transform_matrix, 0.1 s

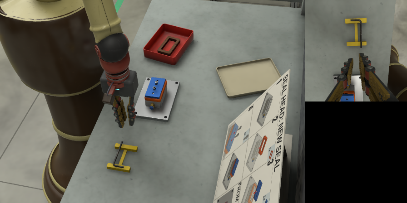R 412 -267 949, 1 1 -100, -98 -18 -1, 15. Camera 929 -1018 1945, -34 61 -72, 91 42 -8
matrix: 0.183 -0.983 0.007 0.412 -0.983 -0.183 0.011 -0.267 -0.010 -0.009 -1.000 0.949; gripper: 0.015

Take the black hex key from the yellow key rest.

matrix: 0.174 -0.985 0.002 0.410 -0.985 -0.174 -0.006 -0.317 0.006 -0.001 -1.000 0.943
